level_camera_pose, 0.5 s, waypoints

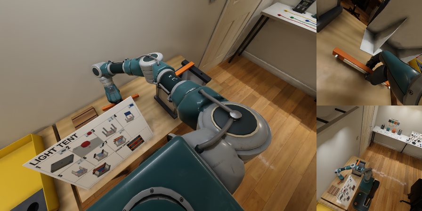R -246 611 344, 0 100 0, 45 0 -89, 13, tips 15 31 124, 24 59 125, 6 59 125, -10 41 57, -21 40 52. Base. Head -37 62. Camera 662, 0 89 46, 100 0 0
R439653336500600500545500411013t500500500i500500500m500500500r500500500l500500500 B500500500 E500500

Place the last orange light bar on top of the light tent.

R439648336500600500545500411000t502516495i499492498m499492497r500501499l500501499
